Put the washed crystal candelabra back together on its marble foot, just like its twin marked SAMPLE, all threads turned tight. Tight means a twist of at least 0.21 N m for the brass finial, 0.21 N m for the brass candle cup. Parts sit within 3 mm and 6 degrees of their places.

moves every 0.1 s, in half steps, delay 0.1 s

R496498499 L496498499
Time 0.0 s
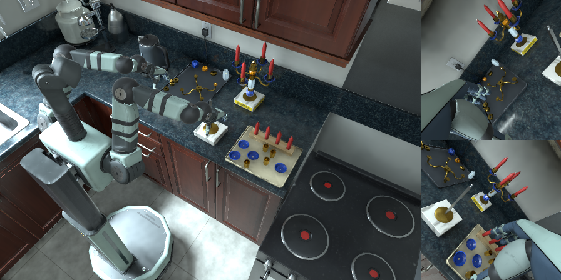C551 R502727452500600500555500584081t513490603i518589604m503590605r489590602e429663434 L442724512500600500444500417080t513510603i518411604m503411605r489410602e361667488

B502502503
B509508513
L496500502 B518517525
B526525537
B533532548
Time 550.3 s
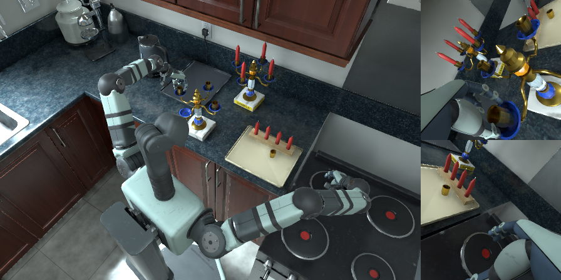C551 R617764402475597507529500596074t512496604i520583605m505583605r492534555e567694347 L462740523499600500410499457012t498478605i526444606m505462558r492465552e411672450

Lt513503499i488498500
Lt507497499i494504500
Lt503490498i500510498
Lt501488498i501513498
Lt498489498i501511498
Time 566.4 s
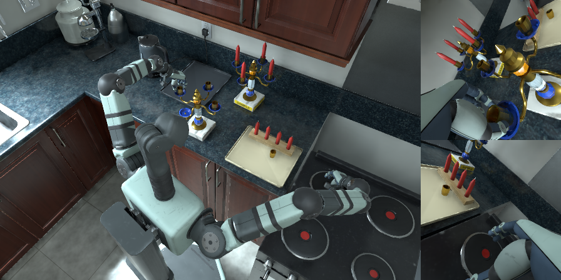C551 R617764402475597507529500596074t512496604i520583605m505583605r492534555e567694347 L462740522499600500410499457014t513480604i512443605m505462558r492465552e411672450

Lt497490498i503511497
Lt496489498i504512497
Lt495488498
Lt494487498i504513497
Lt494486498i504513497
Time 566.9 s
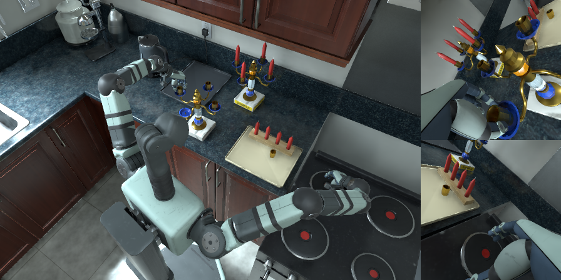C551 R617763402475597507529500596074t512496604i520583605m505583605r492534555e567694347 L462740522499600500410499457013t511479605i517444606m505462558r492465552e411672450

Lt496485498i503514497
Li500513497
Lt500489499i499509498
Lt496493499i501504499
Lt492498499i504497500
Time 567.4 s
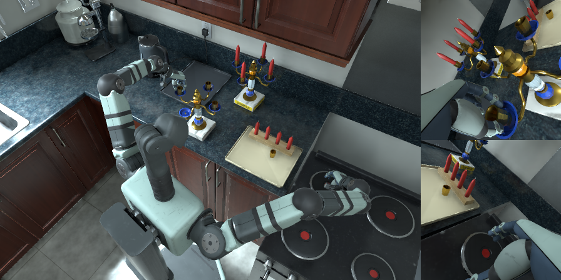C551 R617763402475597507529500596074t512496604i520583605m505583605r492534555e567694347 L461740522499600500410499457006t504476605i524451605m505462558r492465552e411672450

Lt491500498i504495500
Lt498503499i500493500
Lt507507499i494492500
Lt513508500i487492500
Lt514506500i487495500
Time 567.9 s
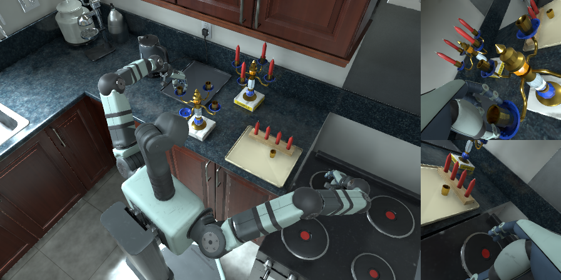C551 R617764402475597507529500596074t512496604i520583605m505583605r492534555e567694347 L462740523499600500410499457012t499478604i526444605m505462558r492465552e411672450

Lt499499500i501500500
Lt504500500i498499500m500501504r500501502
Lt504500500i497498500r500501503
hold
L500494497i497499500
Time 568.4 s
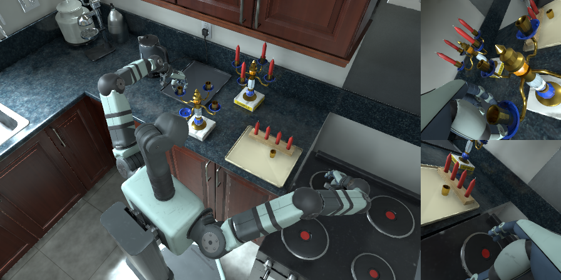C551 R617763402475597507529500596074t512496604i520583605m505583605r492534555e567694347 L462740522499600500410499457019t510482605i516439606m505463561r492466554e411672450

L498488496
L497478497
L497472497
L500474497
L500482497
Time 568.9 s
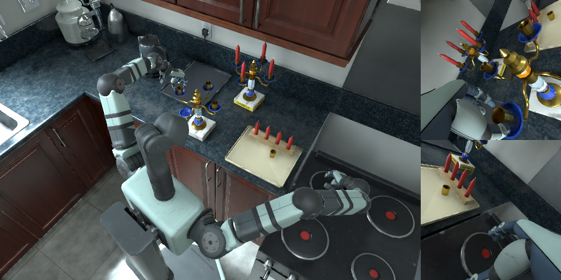C551 R617763402475597507529500596074t512496604i520583605m505583605r492534555e567694347 L461736522499600500410499457020t512483605i513438606m505463562r492466555e410671449

L498490499
hold
hold
hold
Lt500501500i500499500m500500501
Lt500506501i501493501m499500508
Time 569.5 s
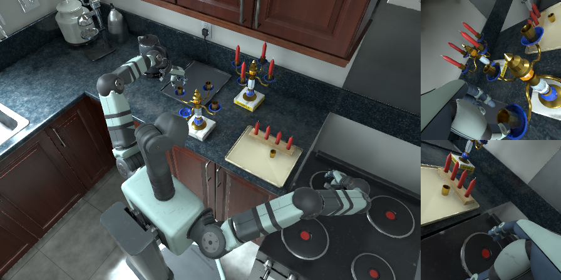C551 R617763402475597507529500596074t512496604i520583605m505583605r492534555e567694347 L462734522499600500410499457020t512483605i513438606m505464562r492466555e411670449

Lt500515501i502484501m499494525
Lt500520500i505479499m498470539
Lt501520498i505484498m501454532
Lt500514497m501460516
Lt500508498i503496499m501477503
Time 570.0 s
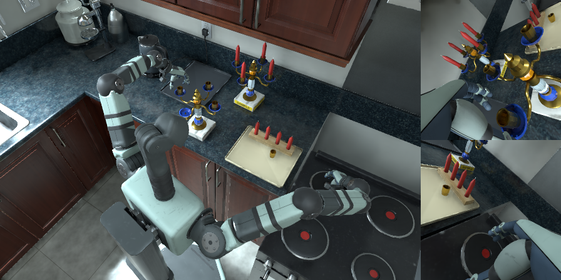C551 R617763402475597507529500596074t512496604i520583605m505583605r492534555e567694347 L462734522499600500410499457070t513505605i518415605m505429605r492466555e411670449

Lm500487500
Li501498500m500492500
hold
Li500499500
hold
Lt500494502i500503501m500501500
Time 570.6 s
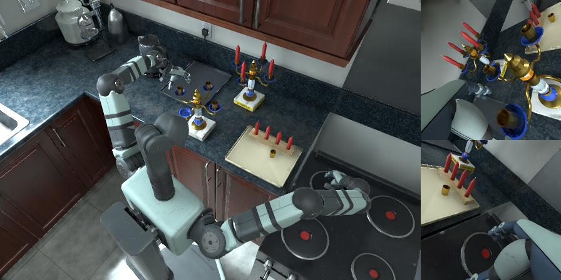C551 R617763402475597507529500596074t512496604i520583605m505583605r492534555e567694347 L462734522499600500410499457080t513511603i520411604m505410605r492466555e411670449

L498500499t500491502i500507501m500505500
L498502499t500488501i500509501m500508500
L497506497t500488500i500510500m500510500
L497508497500502500500t500491500i500510500m500511500
L497510497t500491500i500510500m500511500
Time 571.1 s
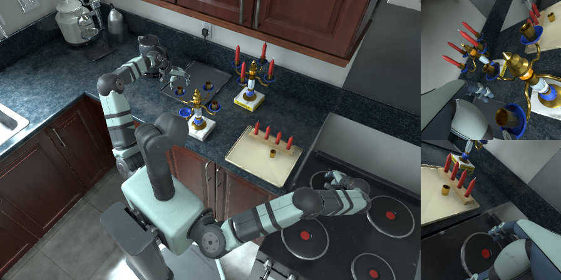C551 R617763402475597507529500596074t512496604i520583605m505583605r492534555e567694347 L462735522499600500410499457062t513496605i520423606m505420605r492466555e411671449

L498510499501502498500t500491500i500510500m500511500
L497510497t500496500i500503500m500510500
L497510497500502500500t500497500i500503500m500505500
L497510497t500500499m500501500
L500510497500502500500t501488498i500508499m500505499r500500499
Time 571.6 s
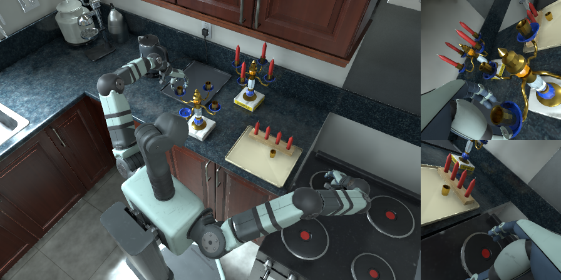C551 R617763402475597507529500596074t512496604i520583605m505583605r492534555e567694347 L461738522499600500409500458042t513488605i520433606m505434605r492466555e410671450

L500510497t500499500i500502500m500502500r500500501
L497510497500502500500t500496500i500503500m500503500r500500501
L497506497t499503500i500498500m500499500
L497504497
hold
